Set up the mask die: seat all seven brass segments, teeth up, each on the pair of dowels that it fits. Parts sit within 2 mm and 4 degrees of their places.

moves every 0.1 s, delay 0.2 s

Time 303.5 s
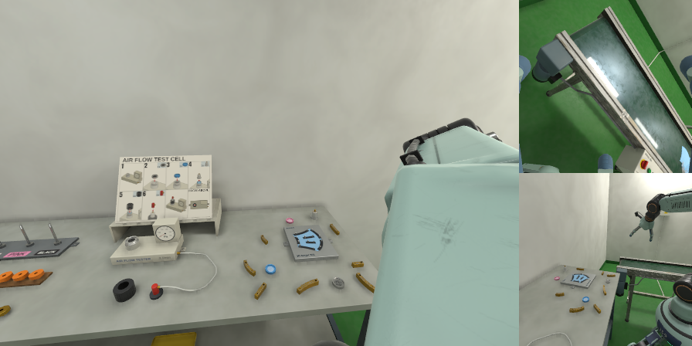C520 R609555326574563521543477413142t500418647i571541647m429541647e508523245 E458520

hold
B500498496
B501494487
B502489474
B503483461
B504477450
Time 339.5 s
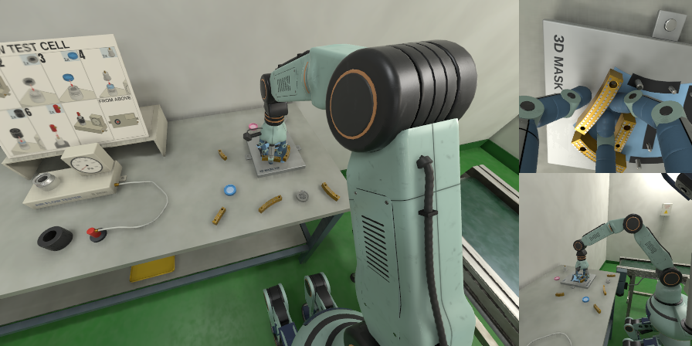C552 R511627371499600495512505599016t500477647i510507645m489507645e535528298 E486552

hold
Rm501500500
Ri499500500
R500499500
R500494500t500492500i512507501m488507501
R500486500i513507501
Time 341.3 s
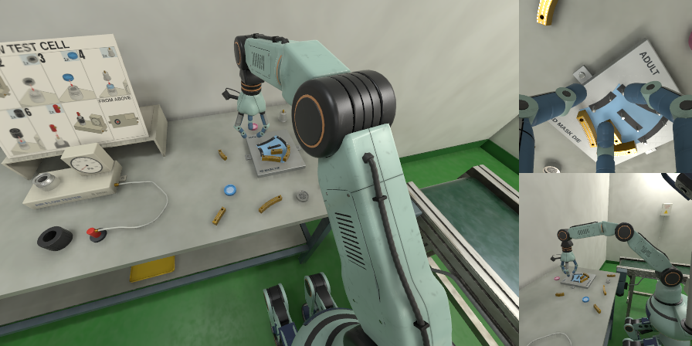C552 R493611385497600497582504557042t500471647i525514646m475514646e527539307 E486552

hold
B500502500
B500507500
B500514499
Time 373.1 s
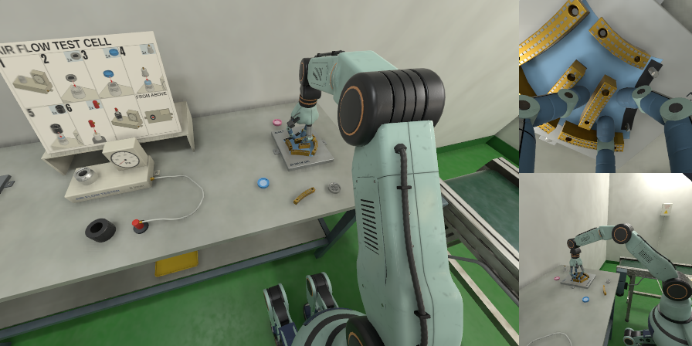C552 R541626395501600500468500595028t500474646i518510646m482510647e545540311 E486552

R500494498t500484501i507504500m493504500
R500485498t500481501
R500475490503498500500t500482501
R499467475509496501500t500485501
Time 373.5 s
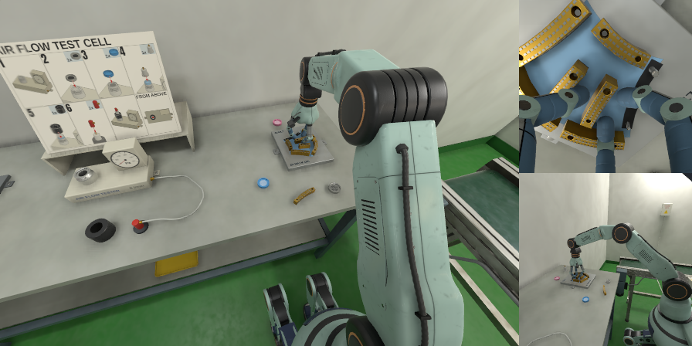C552 R541625395501600501468500595032t500472646i519511646m481511647e545539311 E486552

R497469460516495501500t500503500
R495484449520494501500t500513500i501500500
R495495442518494501500t500515500
R495499437512493500500
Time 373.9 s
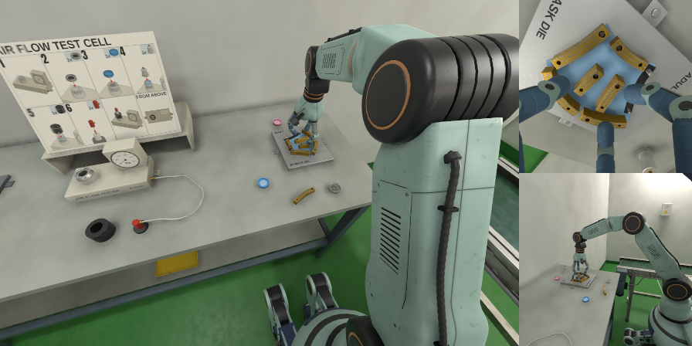C552 R540612383499598518462483591050t500458647i524514646m475514647e545518286 E486552

R494501436502492499500
R494502438489492498500
R495506442480493497500
R495517450477494496500
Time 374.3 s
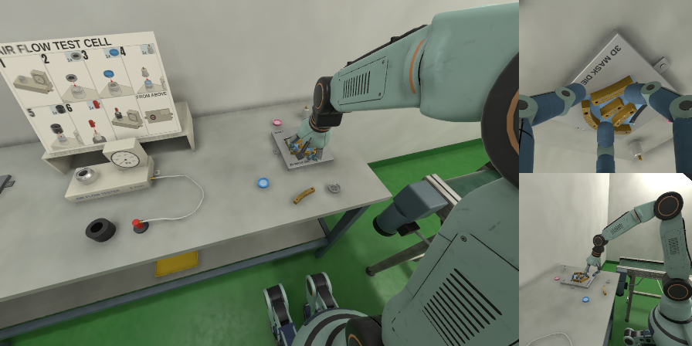C552 R537611360497595532454470583042t500471647i525514646m475514647e546508265 E486552

R496525460480495497500
R498527476488496498500
R499522489494498499500
R500512496
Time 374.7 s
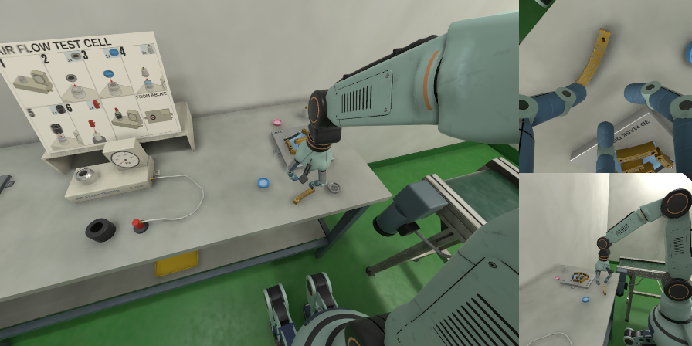C552 R535618337499600505445495583042t500471647i525514646m475514647e546507262 E486552

hold
hold
hold
R499508501500499500500
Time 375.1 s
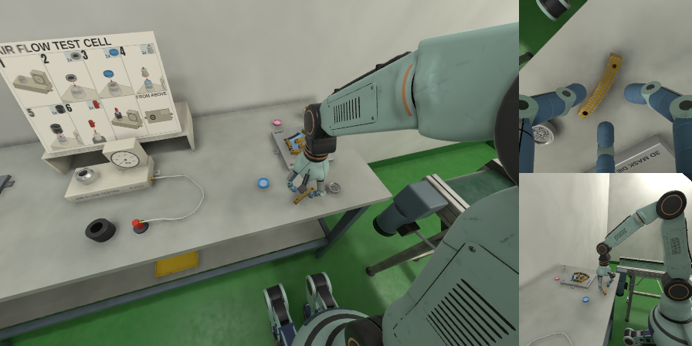C552 R535624334500600500443500582042t500471647i525514646m475514647e546508265 E486552

R498515501500498500500t500506500i496498500m504497500
R499517501
R500515500i496498500
R500508500t500504498i495497498m505497498
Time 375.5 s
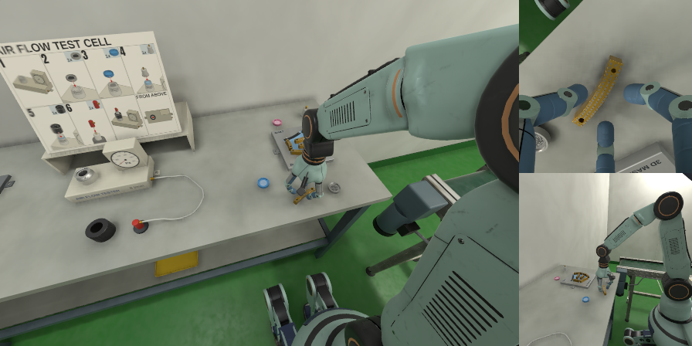C552 R534629334500600500442500581035t500475647i523513647m478513647e545510269 E486552

Rt500500499i499499500m501500500
R500500500t500499500
hold
Rt500503501i496498501m504498501
Rt500504500i496498500m504498500
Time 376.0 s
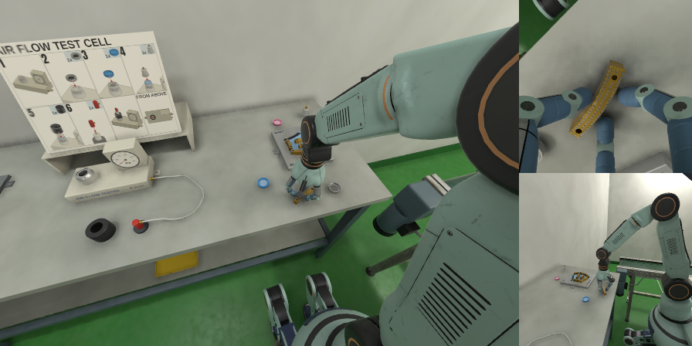C552 R534631334500600500442500581030t500477646i520511646m480511646e545510270 E486552

Rt500505500i495498500m505497500
Rt500503500i495497500m505497500
Rt500499500i495497500m505497500
Ri495497500m505497500
